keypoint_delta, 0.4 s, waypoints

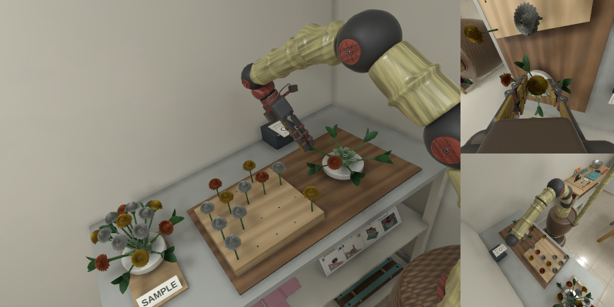R 128 600 815, 46 86 -21, -32 38 86, 43. Base. Camera 761, -12 59 80, 98 20 0

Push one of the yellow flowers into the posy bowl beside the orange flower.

R509507500496503508502496493 B500500500
